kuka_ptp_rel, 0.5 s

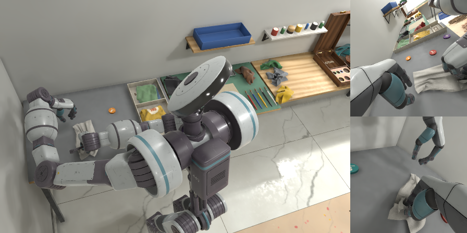R joints 56 -1 -77 89 2 -97 88, 559 266 21, -2 1 -100, 98 -21 -2, 0, tips 20 46 154, 28 64 155, 6 63 154. L joints 61 38 -39 74 82 -82 -67, 750 280 108, -1 6 -100, -11 99 6, 22, tips 21 -37 153, 30 -79 155, 6 -79 154. Torso joints 524. Base. Camera -381 511 1531, 45 -42 -78, -58 -81 10

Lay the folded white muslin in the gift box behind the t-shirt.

R: PTP_REL {A1 2.21, A2 0.59, A3 -2.06, A4 3.54, A5 -4.15, A6 -3.14, A7 1.12}
L: PTP_REL {A1 -0.03, A2 0.05, A3 0.01, A4 0.16, A5 -0.01, A6 0.01, A7 0.09}
L: GRIP(22.4)
